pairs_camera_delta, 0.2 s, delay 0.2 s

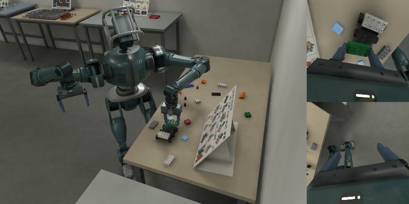R -391 23 1218, 7 82 57, -93 26 -25, 110. L 108 117 1401, 7 81 58, -94 -13 31, 63. Base. Camera 996, -7 -81 -58

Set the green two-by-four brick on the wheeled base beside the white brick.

R: position x=+0 y=+0 z=+0 rotation rx=+0.0 ry=+0.0 rz=+0.0 | L: position x=-39 y=+25 z=-17 rotation rx=+0.3 ry=+5.0 rz=+3.6 grip=-10
